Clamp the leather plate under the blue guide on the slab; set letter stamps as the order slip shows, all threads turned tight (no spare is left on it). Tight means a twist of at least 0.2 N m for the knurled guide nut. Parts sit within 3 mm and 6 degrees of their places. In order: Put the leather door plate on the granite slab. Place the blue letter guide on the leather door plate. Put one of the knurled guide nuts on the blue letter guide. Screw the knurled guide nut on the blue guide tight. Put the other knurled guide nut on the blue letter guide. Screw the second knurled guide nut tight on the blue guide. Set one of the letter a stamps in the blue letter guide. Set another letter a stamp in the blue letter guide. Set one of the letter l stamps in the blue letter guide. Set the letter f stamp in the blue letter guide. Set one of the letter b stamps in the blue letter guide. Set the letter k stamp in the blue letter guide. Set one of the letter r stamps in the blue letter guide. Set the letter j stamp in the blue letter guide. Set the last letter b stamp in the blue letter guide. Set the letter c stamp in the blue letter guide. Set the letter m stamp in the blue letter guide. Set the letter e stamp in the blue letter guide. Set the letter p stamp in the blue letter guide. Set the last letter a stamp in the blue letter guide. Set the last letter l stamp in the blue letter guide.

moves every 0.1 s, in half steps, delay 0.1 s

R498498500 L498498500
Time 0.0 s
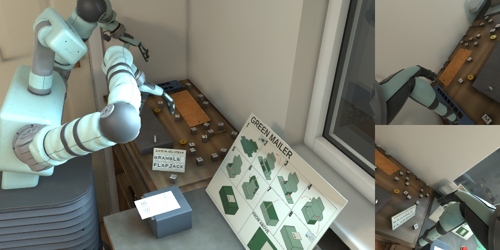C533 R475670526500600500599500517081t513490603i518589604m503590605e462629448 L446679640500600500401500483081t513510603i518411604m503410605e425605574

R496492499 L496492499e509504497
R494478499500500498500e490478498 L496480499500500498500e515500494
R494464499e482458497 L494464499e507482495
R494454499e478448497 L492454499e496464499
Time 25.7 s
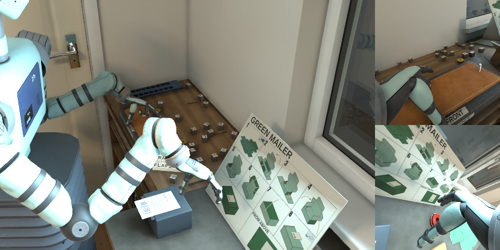C533 R509691456502600491596495471081t513490603i518589604m503590605e435689431 L458722591520585451407501464079t496519597i518393595m505462553e362702576

L500482500t500487505i501500500
L500468500t505484506
L498460500t502494503
L498460498t498503498
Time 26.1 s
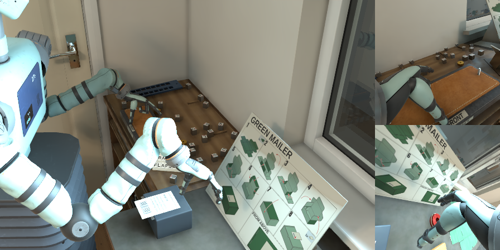C533 R509691456502600491596495471081t513490603i518589604m503590605e435689431 L458717591520585451407501464065t497506602i519394595m505462553e362702578

L498474498t495507496
hold
hold
hold
hold
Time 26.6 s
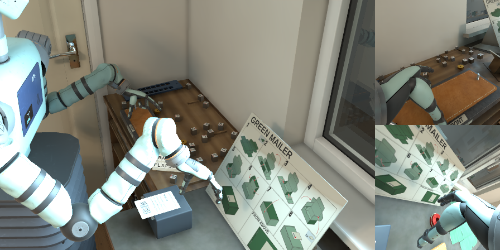C533 R509691456502600491596495471081t513490603i518589604m503590605e435689431 L458713591520585451407501464071t493512598i519394595m505462553e362701581

hold
hold
L498498500
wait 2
Lt498500500
Lt500500501i501502502m500501503
Lt507500502i501507504m499502518
Lt514499504i501510506m499487542
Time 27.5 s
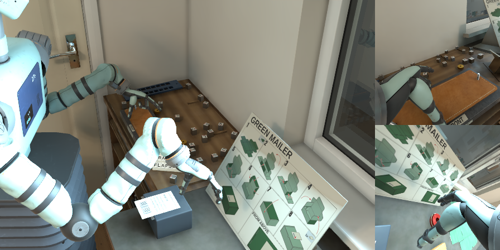C533 R509691456502600491596495471081t513490603i518589604m503590605e435689431 L458713591520585451407501464071t491512598i520394595m505463553e362701581

Lt517499504i500513507m500460547
Lt514499503i500510505m501446533
hold
Li500504502
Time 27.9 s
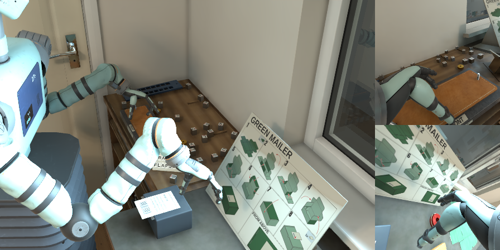C533 R509691456502600491596495471081t513490603i518589604m503590605e435689431 L458713591520585451407501464079t509511603i520407603m505431605e362701581

Lm500493499
L498498502500498500500t501498500i500503501m500500499
L497498518504488501500t501498501
L498498536508476503500m500501500
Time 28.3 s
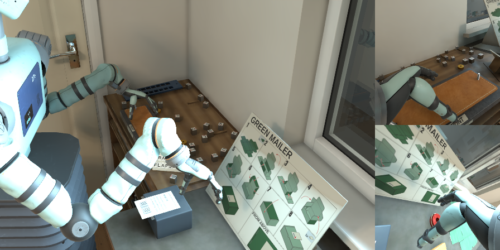C533 R509691456502600491596495471081t513490603i518589604m503590605e435689431 L458714591520585451407501463081t512510603i520411604m505411605e362701581

L498500562513460508500e515510484
L498504587517446511500e527514480
L501504599518438515500e539514484
L502504604520434517500e556512491
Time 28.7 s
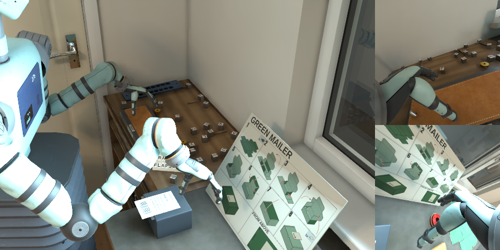C533 R509691456502600491596495471081t513490603i518589604m503590605e435689431 L458715605528589465421500439081t513509604i520413605m505412605e364702579

L502504606517432521500
L501504608513432522500
L503506608511434522500
L503508608510434524500
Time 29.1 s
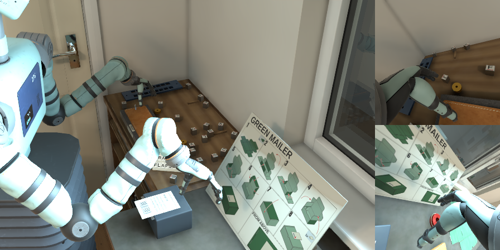C533 R509691456502600491596495471081t513490603i518589604m503590605e435689431 L458717629525596488460499408081t513509604i520413605m505412605e379704579

L503508608506434525500
L505510608502434525500
L506510604500436524500e603444555
L503508594499442522500e590432561
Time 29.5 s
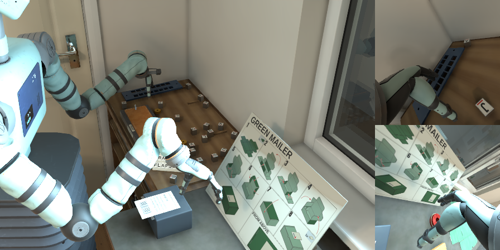C533 R509691456502600491596495471081t513490603i518589604m503590605e435689431 L459720654510600499508498400081t513509604i520413605m505412605e401699586

L500506567499458516500
L500506540500476510500
L499500518501488504500
hold
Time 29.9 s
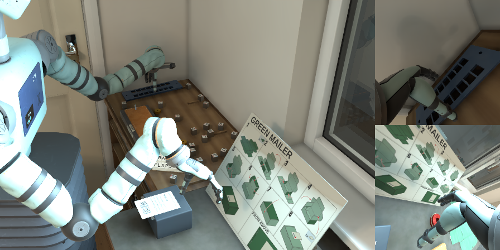C533 R509691456502600490596495471081t513490603i518589604m503590605e435690431 L459723669497600498540499408081t513509604i520413605m505412605e416687596

hold
hold
hold
hold
hold
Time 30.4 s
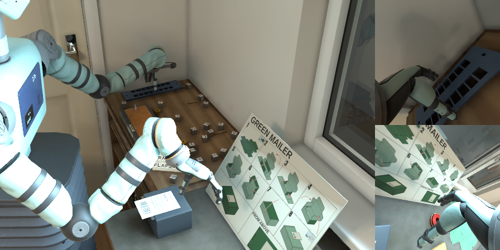C533 R509691456502600490596495471081t513490603i518589604m503590605e435689431 L459723670497600499541500409081t513509604i520413605m505412605e416686597

L500510498500502500500
L500524498
L500524498500502498500
L500518498
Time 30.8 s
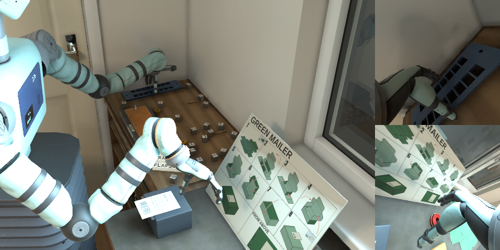C533 R509691456502600491596495471081t513490603i518589604m503590605e435689431 L459727670497600499540500409081t513509604i520413605m505412605e416686597

L498508498
hold
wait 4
L498494498
hold
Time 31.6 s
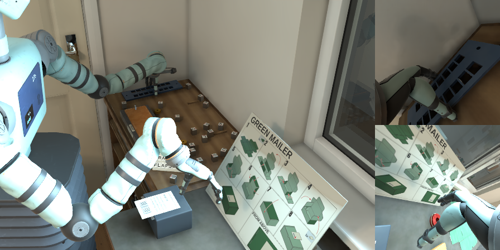C533 R509691456502600491596495471081t513490603i518589604m503590605e435689431 L460729670497600499540500408081t513509604i520413605m505412605e415686597

hold
hold
L498496498t500493501i500507501m500505500
hold
Li500506500m500505500
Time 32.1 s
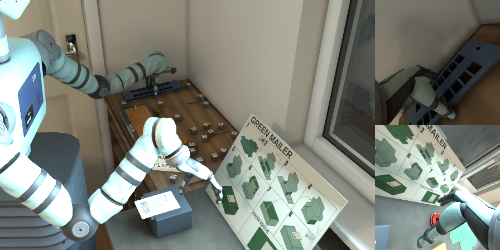C533 R509691456502600491596495471081t513490603i518589604m503590605e435689431 L460729670497600499540500408077t513505605i520416605m505415605e416686597

Lt499501500i500499500m500505500
Lm500505500
Lt500495501i500504501m500501500
Lt501482502i499510501m500506500
Lt501471501i499515501m500511500
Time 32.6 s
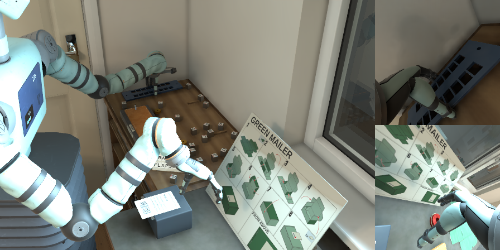C533 R509691456502600491596495471081t513490603i518589604m503590605e435689431 L460729670497600499540500408075t513505605i520417606m505419605e416686597

Lt501469500i499515501m500514500
Lt501470499
Lm500513499
Li499515501
Lm500514499
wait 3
L499476496
L497458491500504500500
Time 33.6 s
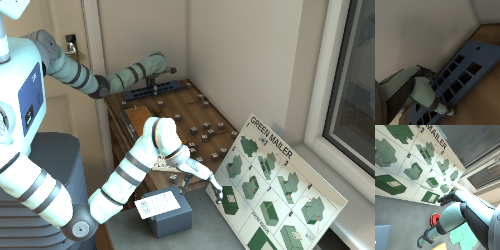C533 R509691456502600491596495471081t513490603i518589604m503590605e435689431 L460729670497600499540500408070t513502605i520419606m505419605e415686597

L497458467500518500500
L497462439500532500500
L497464418500544502500e454548456
L495468404500554502500e444546455
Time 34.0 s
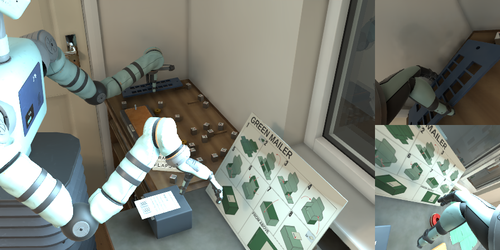C533 R509691456502600490596495471081t513490603i518589604m503590605e435690431 L460721663497600499528500404070t513502605i520419606m505419605e412692591

L496470398498556502500e444540455
L498472398498556502500
L498472398500558502500
L498472398500558502500
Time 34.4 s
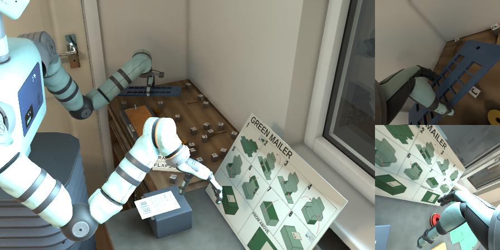C533 R509691456502600490596495471081t513490603i518589604m503590605e435689431 L459715642496600501487500401070t513502605i520419606m506419605e400701581

L496478396498558502500
L496486396498558502500e448512482
L496492396500558502500e436504510
L496496396500558502500t502472500m499514499e439500515
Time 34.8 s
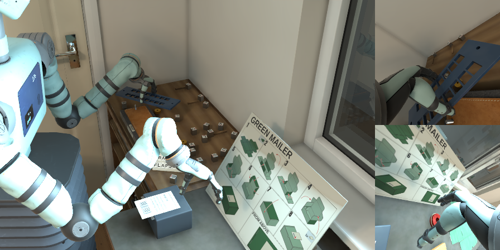C533 R509691456502600491596495471081t513490603i518589604m503590605e435689431 L459711620496600503446500416070t513502605i520419606m506419605e389705575

L496498396498558502500
L497498400498556500500
L499500419500546500500
L497500441500534500500
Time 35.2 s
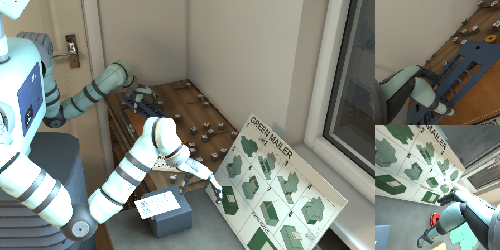C533 R509691456502600491596495471081t513490603i518589604m503590605e435689431 L459711598497600506416500446070t514502605i520419606m505419605e378705576

L497500467498518502500
hold
L498496498498502500500
hold
